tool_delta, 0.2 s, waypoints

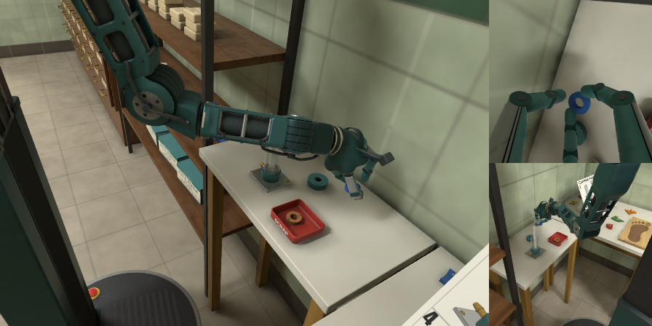R 292 481 598, 52 84 17, -79 55 -27, 30, tips 0 -17 148, 23 13 151, -23 13 151. Base. Camera 558, 4 60 80, 100 -6 0

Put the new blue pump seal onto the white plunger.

R491479452500500500485t500499500i486492494m514492494 B500500500
